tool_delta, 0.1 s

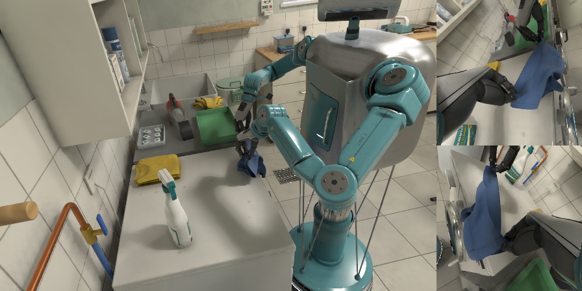R 59 593 1028, 7 100 3, -73 8 -68, 0, tips 15 39 125, 21 51 126, 6 49 124. L 58 561 797, 3 100 1, 78 -2 -63, 0, tips 14 -47 124, 24 -57 124, 3 -56 125. Base. Camera 1555, -6 53 84, 99 10 0

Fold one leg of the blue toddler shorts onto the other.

R489516512497497503500t504533483i497477488m499491495 L478481519503497498500t505470484i496518492m501510495
